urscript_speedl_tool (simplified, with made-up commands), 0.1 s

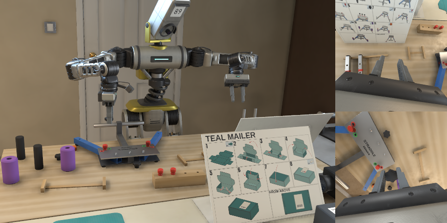R -218 459 1409, 1 100 -1, 5 -1 -100, 29. L 345 417 1649, 3 81 -59, -100 1 -5, 36. Base. Camera 670, 1 28 96, 100 -4 0

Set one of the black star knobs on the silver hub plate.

right: speedl(in_tool([0.017, -0.013, 0.021, 0.00, 0.00, -0.44]), a=5)
right: rq_move(254)
left: speedl(in_tool([0.000, 0.000, 0.000, 0.00, 0.00, 0.00]), a=5)
left: rq_move(171)
set_base([0.000, 0.000, 0.00])
